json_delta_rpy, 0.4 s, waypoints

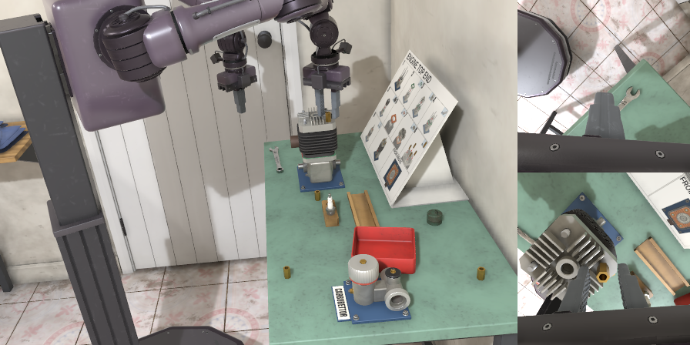R 549 -59 206, 0 0 -100, 48 -88 0, 32. L 426 252 150, 0 0 -100, 97 25 0, 0. Base. Camera -99 -1223 755, 31 83 -47, 91 -41 -11

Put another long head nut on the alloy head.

{"right": {"position": {"x": -5.7, "y": -5.3, "z": 19.0}}, "left": {"position": {"x": -0.2, "y": 0.2, "z": 0.1}, "rotation": {"roll": 0.1, "pitch": 0.0, "yaw": 0.0}}, "base": {"forward": -0.1, "left": 0.1, "turn_left": 0.0}}
